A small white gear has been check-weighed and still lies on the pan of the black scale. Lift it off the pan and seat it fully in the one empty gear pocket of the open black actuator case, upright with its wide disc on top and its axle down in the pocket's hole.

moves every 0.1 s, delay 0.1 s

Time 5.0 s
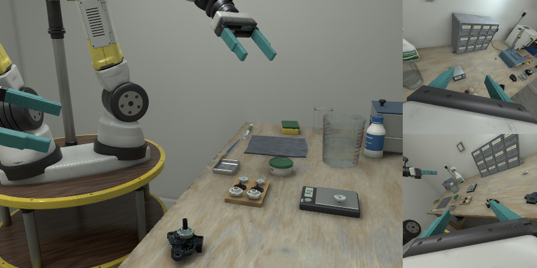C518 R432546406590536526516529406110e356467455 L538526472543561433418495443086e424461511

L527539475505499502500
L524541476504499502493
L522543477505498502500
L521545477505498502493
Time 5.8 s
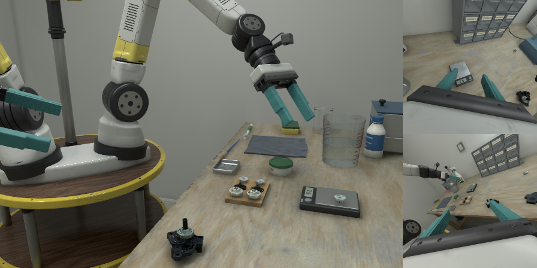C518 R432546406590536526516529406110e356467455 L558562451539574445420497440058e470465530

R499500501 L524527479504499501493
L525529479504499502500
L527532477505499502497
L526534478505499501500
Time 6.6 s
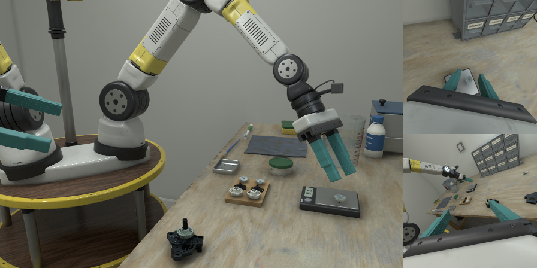C518 R432546406590536526516529406110e356467455 L578588433536580453421500439048e499481513

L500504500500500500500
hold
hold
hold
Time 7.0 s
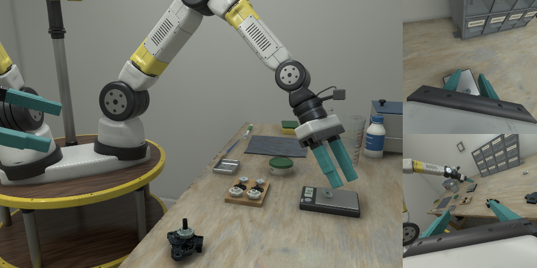C518 R432546406590536526516529406110e356467455 L578589433536580453421500439048e500482512

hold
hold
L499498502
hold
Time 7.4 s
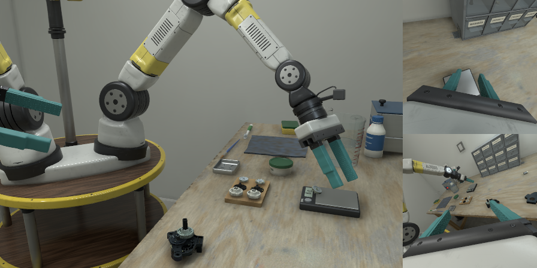C518 R432546406590536527516529406110e356467455 L578589433536580453421500439048e499482512

hold
hold
L497500505502497503500
L494501509505494506500
L492500511507491508500e485494474
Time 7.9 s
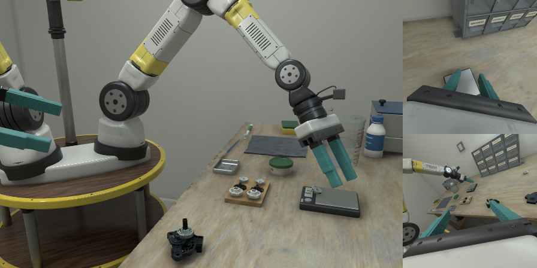C518 R432546406590536527516529406110e356467455 L577589435535582456423499436048e497481510

L491500515509489509500e483495470
L489500516509488510500e484497470
L490500516510488510500e487500471
L491501515510488509500e490502473
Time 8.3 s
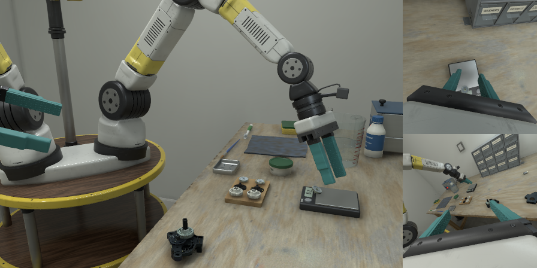C518 R432546406590536526516529406110e356467455 L573590441529592472435497424048e491479498

L492502513508489507500e492504475
L494508509505493504500e496506478
L497512505503497502500e500507482
L498510503
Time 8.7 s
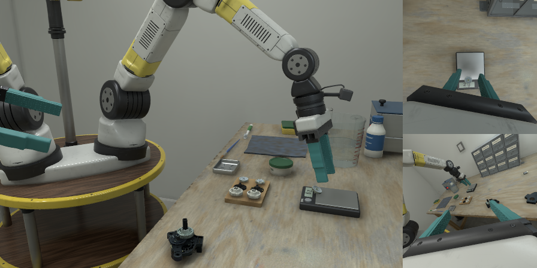C518 R432546406590536526516529406110e356467455 L571592445523596485445500416048e488481490

hold
hold
hold
L499501500502502502500
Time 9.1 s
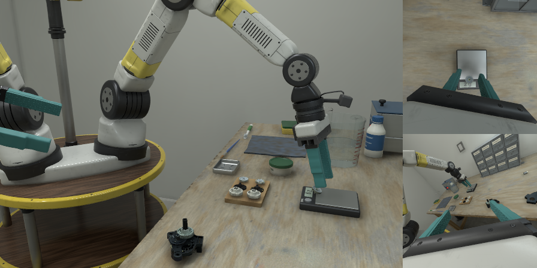C518 R432546406590536527516529406110e356467455 L570594445523596485446500416048e488481489

L498503500504504503500e504508488
L497506500504504503500e503509486
L495508501503503503500e502508489
L495509503e502506491
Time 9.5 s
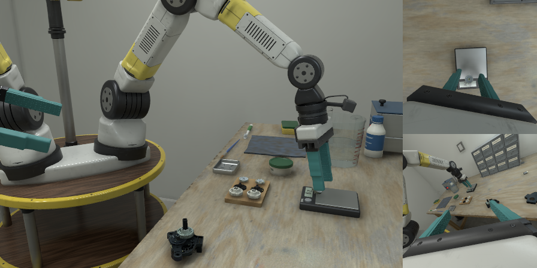C518 R432546406590536527516529406110e356467455 L569597445517598490441502419048e489484485

L496508503500501500500e500504493
L497505502
hold
hold
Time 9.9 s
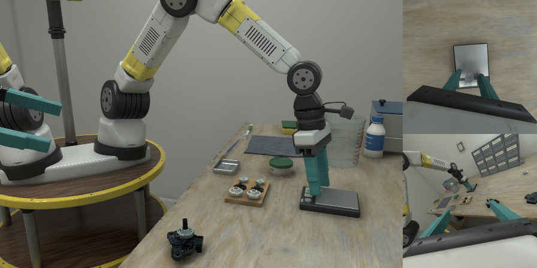C518 R432546406590536527516529406110e356467455 L568599446517598490440502420048e489484483

hold
L499500501500500500460
L499500501500500500460
L499499501500500500460
hold
L500499501500500500473
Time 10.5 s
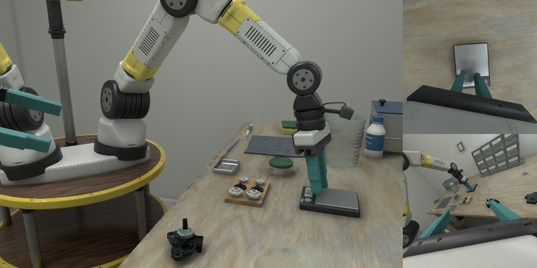C518 R432546406590536527516529406110e356467455 L568599446517598490440502420024e489484483

hold
hold
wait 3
L499486501e493497496
L497472499e487492498
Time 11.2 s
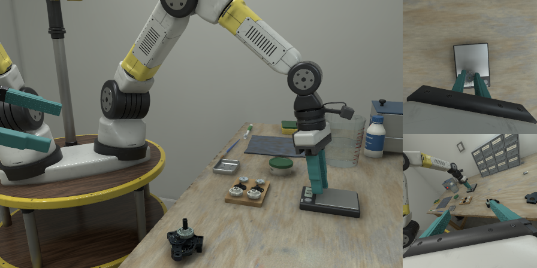C518 R432546406590536527516529406110e356467455 L568599446517598490440502420024e488484483

L487464492499504500500
L476465486497509500500
L465477478495513501500
L458489473494516501500
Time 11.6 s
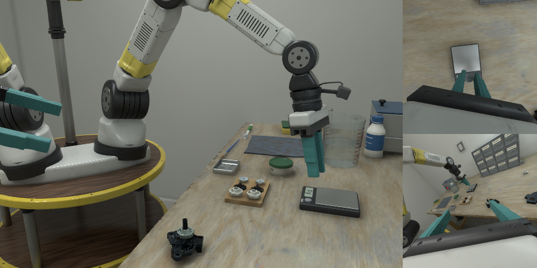C518 R432546406590536527516529406110e356467455 L561585441516598485433500426024e480477488

L456496472494517500500
L454497472494517500500
L454497472493517500500
L454498472493517499500
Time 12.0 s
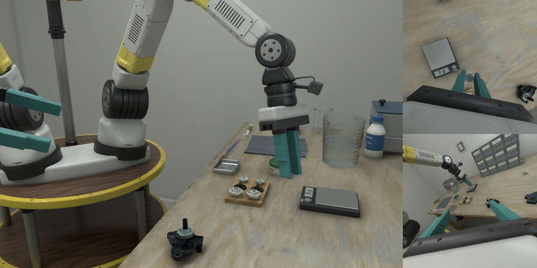C518 R432546406590536527516529406110e356467455 L542583428511596473417494445024e474472494

L455498472493516498500
L456498473493516496500
L456499474493516494500
L456499474493515493500
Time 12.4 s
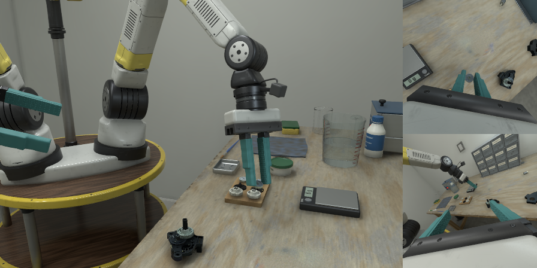C518 R432546406590536527516529406110e356467455 L522583416507592461405494468024e470469497

L457499475494515493500
L458500475494515492500
L458501475494515492500
L458502476494515492500
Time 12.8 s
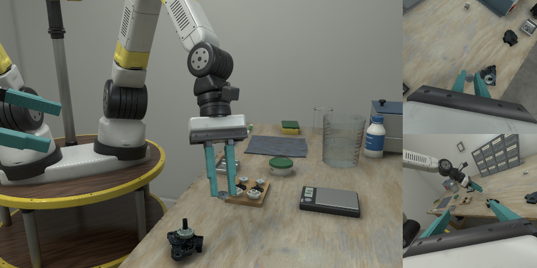C518 R432546406590536527516529406110e356467455 L504583404508587451400504491024e466467498

L461504478494514491500
L465508481495512491500
L475516487497508490500
L486522493498505490500
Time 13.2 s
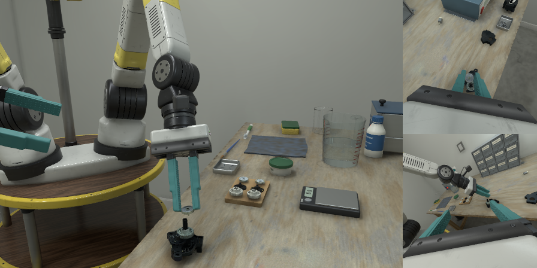C518 R432546406590536527516529406110e356467455 L488586395509582444402518509024e464468492

L493521497499502492500
L498517500500500494500
L500510501
hold
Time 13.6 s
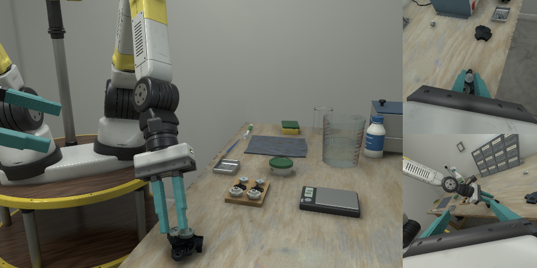C518 R432546406590536527516529406110e356467455 L485595393517580443405528512024e462471485

hold
hold
L499504500
L499509499
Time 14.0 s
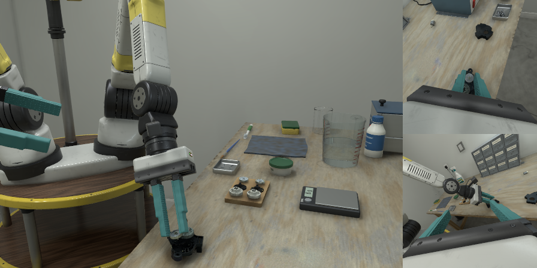C518 R432546406590536527516529406110e356467455 L485596393517580443405529512024e462471485

L499509499
L500505501500501500500
hold
L500500503
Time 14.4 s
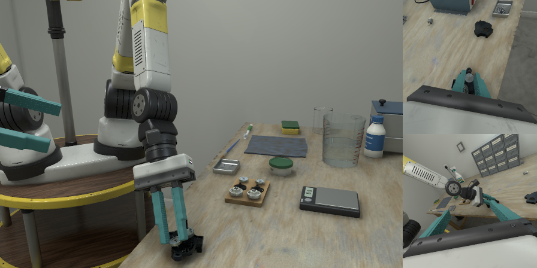C518 R432546406590536527516529406110e356467455 L485599393517580443405529513024e464472483

L499500501
hold
hold
L499499502
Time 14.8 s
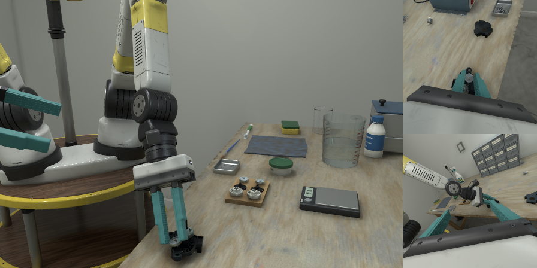C518 R432546406590536527516529406110e356467455 L485599393516580443405528513024e464473483

L499499501
L499500500
L500500501
L500500502
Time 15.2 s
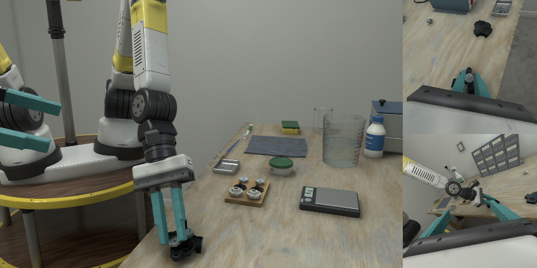C518 R432546406590536527516529406110e356467455 L484599393516580443405529513024e464473483

hold
L499500501501500501500
L500500500502499506500
L501500500503499512500
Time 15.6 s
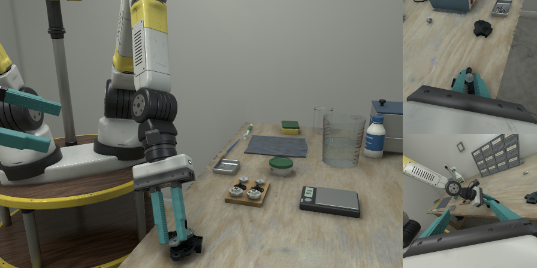C518 R432546406590536527516529406110e356467455 L484599393514582444404525513024e465473483

L503500501502499515500
L503500501502500515500
L502501501501500512500
L501500500499500509500
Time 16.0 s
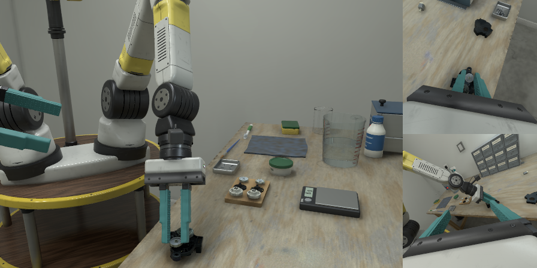C518 R432546406590536527516529406110e356467455 L485599393497585447401504512024e478476488

L501500501498500505500
L501500501497500502500
hold
hold
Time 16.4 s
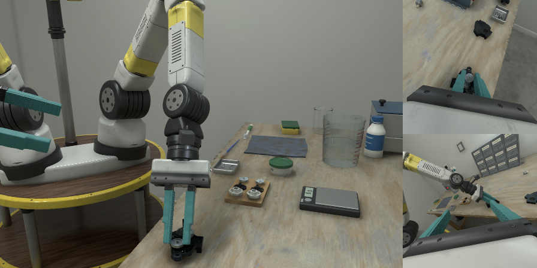C518 R432546406590536527516529406110e356467455 L486600393493583444401500512024e485478490

L499499501499500500500
hold
hold
hold
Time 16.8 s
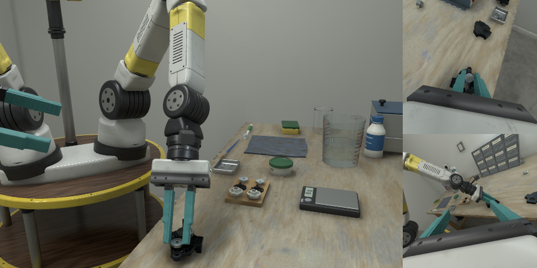C518 R432546406590536527516529406110e356467455 L486600393493582444401500512024e486478491

L500500501499500500500
L500500501498500500510
L500499501498500500506
L500499501
hold
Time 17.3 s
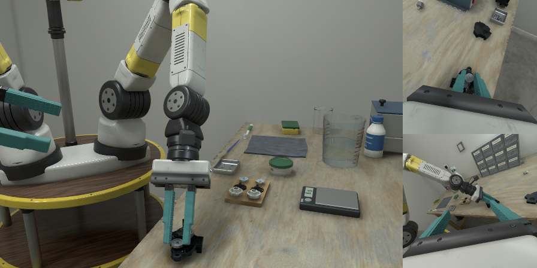C518 R432546406590536527516529406110e356467455 L486600393493581442401500512030e488479492

L499497501
L499486501
L500473502500500500518
L501462508e480482520
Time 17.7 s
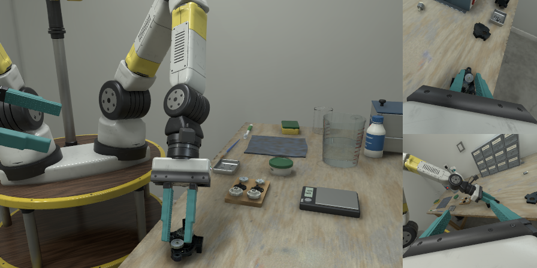C518 R432546406590536527516529406110e356467455 L486596393493581442401500512030e484476495

L501457515500500500539e479481528
L502460523
L503465526500500500520
L502474522
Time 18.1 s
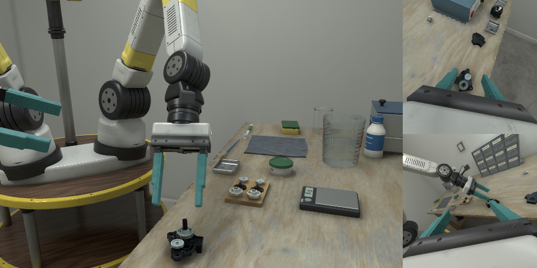C518 R432546406590536527516529406110e356467455 L487579400493581442401500512077e474467509

L501483515
L501492508
L500497503
hold
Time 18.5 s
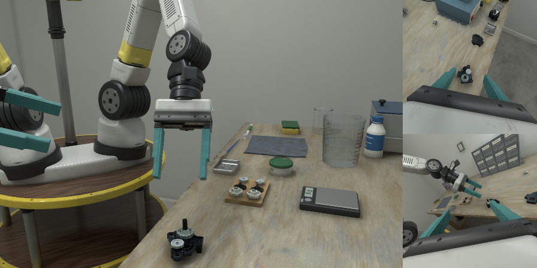C518 R432546406590536527516529406110e356467455 L487572405493581442401500512077e470465513

hold
hold
hold
hold
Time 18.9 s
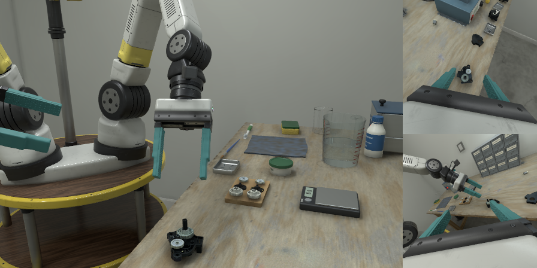C518 R432546406590536527516529406110e356467455 L487572405493581442401500512077e470465513

hold
hold
hold
hold
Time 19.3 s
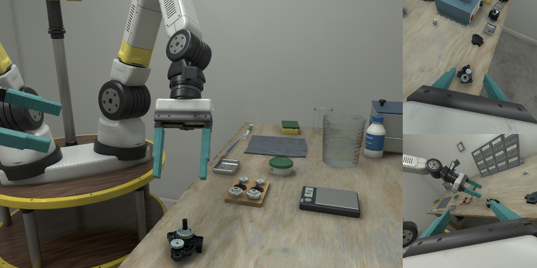C518 R432546406590536527516529406110e356467455 L487572405493581442401500512077e470465513

done
